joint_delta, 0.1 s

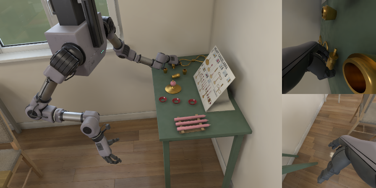R joints -46 12 132 0 -60 100, 242 -297 70, 36 55 -75, 26 -84 -48, 96, tips 15 -12 123, 26 105 124, 5 106 125, -16 106 122, -40 102 103. L joints -4 35 60 -29 -32 31, 381 706 18, -16 69 -70, -97 -23 0, 38, tips 15 -21 124, 23 -74 125, 5 -73 125, -11 -40 66, -27 -38 60. Torso joints 520. Base. Camera 661 -943 1033, -28 73 -62, 96 27 -10

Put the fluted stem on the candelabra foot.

R499501500500500501500t500500500i500500500r500500500 L501499499502498496493t500496500i500504500m500505500r500500500l500500500 B500500500
